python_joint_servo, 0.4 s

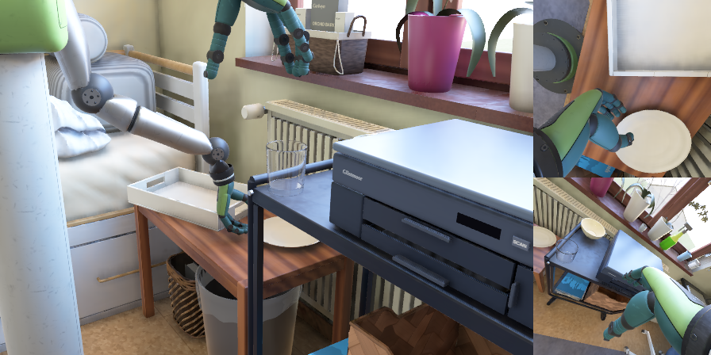R joints 33 115 -47 139 70 -35 42, 361 -380 1037, 0 0 -100, 99 12 0, 96, tips 15 -12 123, 21 106 124, 4 106 125, -13 107 122, -28 104 102. L joints 13 1 -3 51 6 -49 166, 529 213 540, 77 -18 -61, 59 -15 79, 41, tips 15 -19 124, 21 -75 126, 4 -75 125, -13 -75 122, -28 -77 110. Camera 165 -1038 1130, 29 89 -34, 95 -31 1
right.servo_j([0.577, 2.002, -0.828, 2.421, 1.217, -0.619, 0.725])
right.gripper.move(0.096)
right.move_thumb(0.015, -0.012, 0.123)
right.move_index(0.021, 0.106, 0.124)
right.move_middle(0.004, 0.106, 0.125)
right.move_ring(-0.013, 0.107, 0.122)
right.move_little(-0.028, 0.104, 0.102)
left.servo_j([0.230, 0.018, -0.059, 0.887, 0.100, -0.848, 2.905])
left.gripper.move(0.041)
left.move_thumb(0.015, -0.019, 0.124)
left.move_index(0.021, -0.075, 0.126)
left.move_middle(0.004, -0.075, 0.125)
left.move_ring(-0.013, -0.075, 0.122)
left.move_little(-0.028, -0.077, 0.110)

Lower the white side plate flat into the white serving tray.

right.servo_j([0.578, 2.003, -0.829, 2.422, 1.217, -0.617, 0.725])
left.servo_j([0.318, 0.010, -0.057, 0.722, 0.102, -0.809, 2.897])
left.move_index(0.021, -0.074, 0.126)
left.move_little(-0.028, -0.076, 0.110)
